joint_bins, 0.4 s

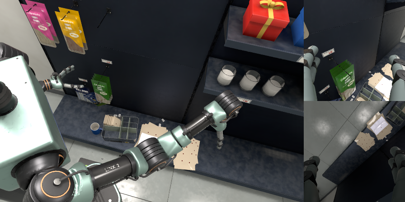R joints 57 0 58 0 -115 -90, 656 -237 1162, 0 0 -100, 0 100 0, 126, tips 0 -75 146, 12 74 147, -12 74 147. L joints -58 44 92 48 46 80, 282 480 972, 98 3 -18, 1 -99 -11, 126, tips 0 75 145, 12 -74 147, -12 -74 147. Torso joints 889. Camera 206 -414 1989, 32 44 -84, 86 -51 6

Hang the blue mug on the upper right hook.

128 128 128 128 128 128 255 128 128 128 128 128 128 128 128 128 121 136 131 148 113 137 255 128 128 128 128 128 128 128 128 128 128
